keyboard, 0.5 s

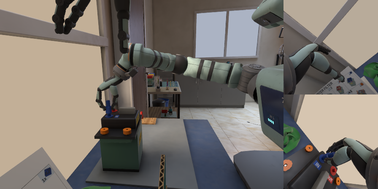R -125 170 584, 0 100 0, -100 0 -2, 14, tips 12 25 104, 20 52 105, 6 53 105. L -72 -31 275, -34 94 5, 93 34 -14, 81, tips 13 10 103, 18 -89 104, 3 -90 105. Base. Camera 413, -1 22 98, 100 4 0

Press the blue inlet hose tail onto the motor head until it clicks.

R> f5 x14
